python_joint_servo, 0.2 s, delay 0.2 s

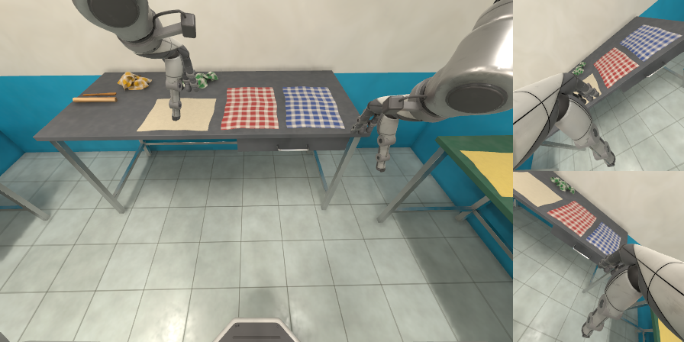R joints 55 74 -23 130 -108 97 -120, 483 -249 1141, 0 0 -100, 100 0 0, 104, tips 9 -10 133, 25 112 135, 7 113 135, -11 113 131. L joints 96 69 -65 113 -101 85 -113, 560 158 1212, 0 0 -100, -100 0 0, 104, tips 9 10 133, 25 -112 135, 6 -113 135, -11 -113 131. Torso joints 750. Base. Head 0 48. Camera 134 -1 1446, 67 0 -75, 0 -100 0
right.servo_j([0.956, 1.297, -0.400, 2.277, -1.878, 1.693, -2.091])
right.gripper.move(0.104)
right.move_thumb(0.009, -0.010, 0.133)
right.move_index(0.025, 0.112, 0.135)
right.move_middle(0.007, 0.113, 0.135)
right.move_ring(-0.011, 0.113, 0.131)
left.servo_j([1.680, 1.201, -1.128, 1.972, -1.755, 1.491, -1.977])
left.gripper.move(0.104)
left.move_thumb(0.009, 0.010, 0.133)
left.move_index(0.025, -0.112, 0.135)
left.move_middle(0.006, -0.113, 0.135)
left.move_ring(-0.011, -0.113, 0.131)
torso.move(0.750)
base.move(0.000, 0.000, 0.000)
head.move(0.001, 0.838)

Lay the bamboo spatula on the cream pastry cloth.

right.servo_j([0.963, 1.288, -0.408, 2.271, -1.882, 1.698, -2.092])
left.servo_j([1.675, 1.203, -1.129, 1.966, -1.755, 1.485, -1.986])
base.move(0.016, 0.016, 0.000)
head.move(-0.001, 0.837)
